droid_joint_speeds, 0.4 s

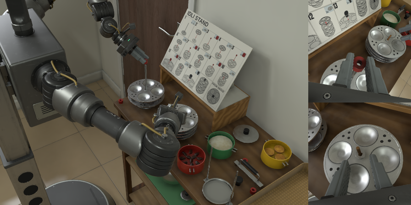R joints 79 71 -105 124 -18 -17 -98, 505 -279 991, 57 51 -64, 67 -74 0, 34. L joints 111 24 -125 126 -12 -33 -61, 516 -1 1106, 48 -66 -58, -80 -59 1, 21. Torso joints 806. Base. Camera -102 -1129 1962, 39 65 -65, 86 -51 0

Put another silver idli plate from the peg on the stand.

[-0.08, -0.16, 0.00, -0.12, 0.07, -0.05, -0.01, 0.69, -0.11, 0.00, -0.01, -0.04, 0.05, -0.04, -0.11, 1.00, 0.000, 0.000, 0.000, 0.000]
